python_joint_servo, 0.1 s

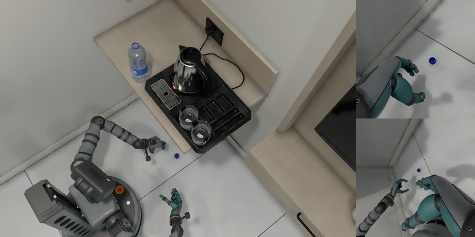R joints 26 93 -52 122 -20 27 -147, 364 -154 306, -1 100 0, 72 1 -69, 96, tips 15 -12 123, 21 106 124, 4 107 126, -13 107 122, -28 105 102. L joints 88 45 -119 103 38 -43 78, 492 145 128, 1 0 -100, -98 19 -1, 52, tips 15 -13 124, 24 -81 126, 6 -80 126, -10 -40 66, -21 -39 60. Torso joints 26. Camera 148 -522 2193, 25 34 -91, 80 -60 0
right.servo_j([0.462, 1.632, -0.911, 2.124, -0.342, 0.479, -2.562])
right.gripper.move(0.096)
right.move_thumb(0.015, -0.012, 0.123)
right.move_index(0.021, 0.106, 0.124)
right.move_middle(0.004, 0.107, 0.126)
right.move_ring(-0.013, 0.107, 0.122)
right.move_little(-0.028, 0.105, 0.102)
left.servo_j([1.538, 0.781, -2.079, 1.794, 0.658, -0.751, 1.353])
left.gripper.move(0.052)
left.move_thumb(0.015, -0.013, 0.124)
left.move_index(0.024, -0.081, 0.126)
left.move_middle(0.006, -0.080, 0.126)
left.move_ring(-0.010, -0.040, 0.066)
left.move_little(-0.021, -0.039, 0.060)
torso.move(0.026)

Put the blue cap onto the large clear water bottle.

right.servo_j([0.462, 1.632, -0.911, 2.124, -0.340, 0.479, -2.564])
right.move_middle(0.004, 0.107, 0.125)
left.servo_j([1.474, 0.603, -2.054, 1.557, 0.724, -0.690, 1.312])
left.move_thumb(0.015, -0.014, 0.124)
left.move_middle(0.006, -0.079, 0.125)
left.move_ring(-0.010, -0.041, 0.066)
